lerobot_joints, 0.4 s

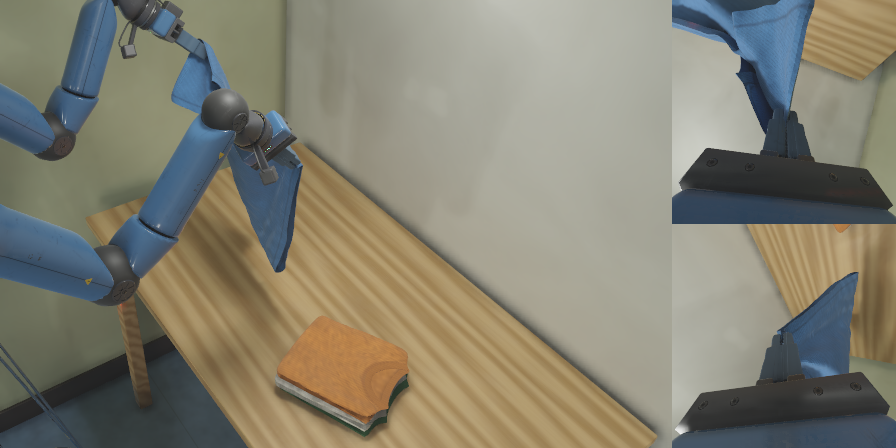R joints -16 35 104 4 -95 -69, 679 -26 1272, 64 26 -73, -77 14 -62, 3. L joints 22 34 119 27 -106 7, 629 329 1335, 74 -17 -65, -4 95 -31, 6. Torso joints 834. Base. Camera 222 -1012 2016, 38 67 -64, 89 -45 6
{"right_j1.pos": -16.2, "right_j2.pos": 34.7, "right_j3.pos": 103.8, "right_j4.pos": 4.0, "right_j5.pos": -95.2, "right_j6.pos": -69.2, "right_grip.pos": 3, "left_j1.pos": 21.7, "left_j2.pos": 33.5, "left_j3.pos": 118.7, "left_j4.pos": 27.1, "left_j5.pos": -106.3, "left_j6.pos": 7.5, "left_grip.pos": 7, "t1.pos": 834.1, "forward.pos": 0.0, "left.pos": 0.0, "turn_left.pos": 0.0}

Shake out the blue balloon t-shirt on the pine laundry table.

{"right_j1.pos": -16.3, "right_j2.pos": 39.6, "right_j3.pos": 101.7, "right_j4.pos": 3.9, "right_j5.pos": -100.4, "right_j6.pos": -75.9, "right_grip.pos": 3, "left_j1.pos": 26.2, "left_j2.pos": 32.2, "left_j3.pos": 116.2, "left_j4.pos": 33.7, "left_j5.pos": -105.1, "left_j6.pos": 5.9, "left_grip.pos": 5, "t1.pos": 834.1, "forward.pos": 0.0, "left.pos": 0.0, "turn_left.pos": 0.0}
